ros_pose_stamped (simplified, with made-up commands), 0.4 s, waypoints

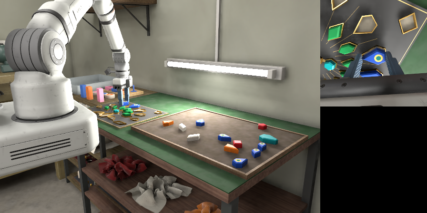R 489 426 33, 0 0 -100, 82 57 0, 49. Base. Camera -53 -733 355, 53 81 -27, 83 -55 -3
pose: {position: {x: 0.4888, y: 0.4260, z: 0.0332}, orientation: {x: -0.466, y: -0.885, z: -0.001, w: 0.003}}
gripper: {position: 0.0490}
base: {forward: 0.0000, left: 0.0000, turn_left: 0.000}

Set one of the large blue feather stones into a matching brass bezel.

pose: {position: {x: 0.4888, y: 0.4260, z: 0.0232}, orientation: {x: -0.468, y: -0.884, z: 0.001, w: -0.001}}
gripper: {position: 0.0393}
base: {forward: 0.0001, left: 0.0000, turn_left: 0.000}
